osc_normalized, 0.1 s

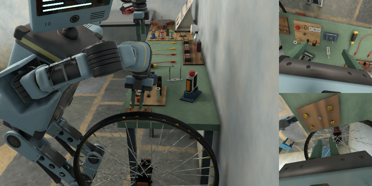R 419 -75 898, -10 -30 -95, 99 0 -10, 22. L 381 287 1100, 0 0 -100, 0 100 0, 110. Base. Camera 635 -995 1462, -19 86 -47, 98 19 -5

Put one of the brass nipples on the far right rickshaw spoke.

[0.039, 0.095, 0.010, 0.095, -0.029, 0.014, 0.60, 0.000, 0.000, 0.000, 0.000, 0.000, 0.000, -1.00, 0.000, 0.000, 0.000]
